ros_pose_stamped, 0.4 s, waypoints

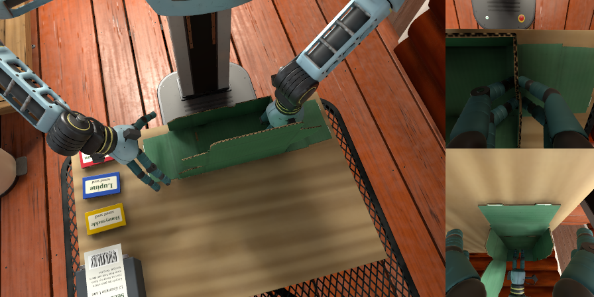R 420 -206 798, -1 64 -77, -100 -2 0, 112, tips 19 -89 117, 19 88 117, -19 89 117, -19 -89 117. L 419 106 767, -4 1 -100, 0 100 1, 0, tips 19 4 131, 19 -10 130, -19 -7 128, -19 7 128. Base. Camera 773 -133 1560, -39 10 -92, 24 97 0
right_pose: {position: {x: 0.4201, y: -0.2060, z: 0.7985}, orientation: {x: -0.673, y: 0.657, z: 0.242, w: 0.239}}
right_gripper: {position: 0.1117}
right_thumb: {thumb_x: 0.0185, thumb_y: -0.0889, thumb_z: 0.1172}
right_index: {index_x: 0.0186, index_y: 0.0884, index_z: 0.1173}
right_middle: {middle_x: -0.0186, middle_y: 0.0890, middle_z: 0.1171}
right_ring: {ring_x: -0.0186, ring_y: -0.0888, ring_z: 0.1171}
left_pose: {position: {x: 0.4190, y: 0.1063, z: 0.7668}, orientation: {x: 0.002, y: -1.000, z: -0.006, w: 0.022}}
left_gripper: {position: 0.0000}
left_thumb: {thumb_x: 0.0186, thumb_y: 0.0036, thumb_z: 0.1309}
left_index: {index_x: 0.0186, index_y: -0.0101, index_z: 0.1299}
left_middle: {middle_x: -0.0186, middle_y: -0.0071, middle_z: 0.1279}
left_ring: {ring_x: -0.0186, ring_y: 0.0068, ring_z: 0.1279}
base: {forward: 0.0000, left: 0.0000, turn_left: 0.000}

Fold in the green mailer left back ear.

right_pose: {position: {x: 0.4205, y: -0.1800, z: 0.7869}, orientation: {x: -0.672, y: 0.658, z: 0.242, w: 0.238}}
right_thumb: {thumb_x: 0.0185, thumb_y: -0.0885, thumb_z: 0.1170}
right_index: {index_x: 0.0186, index_y: 0.0890, index_z: 0.1168}
right_middle: {middle_x: -0.0186, middle_y: 0.0885, middle_z: 0.1169}
right_ring: {ring_x: -0.0186, ring_y: -0.0884, ring_z: 0.1173}
left_pose: {position: {x: 0.4187, y: 0.1045, z: 0.7563}, orientation: {x: 0.005, y: -1.000, z: -0.002, w: 0.021}}
left_thumb: {thumb_x: 0.0203, thumb_y: -0.0073, thumb_z: 0.1269}
left_index: {index_x: 0.0186, index_y: 0.0065, index_z: 0.1215}
left_middle: {middle_x: -0.0186, middle_y: 0.0046, middle_z: 0.1222}
left_ring: {ring_x: -0.0186, ring_y: -0.0052, ring_z: 0.1219}
base: {forward: -0.0001, left: -0.0002, turn_left: 0.000}
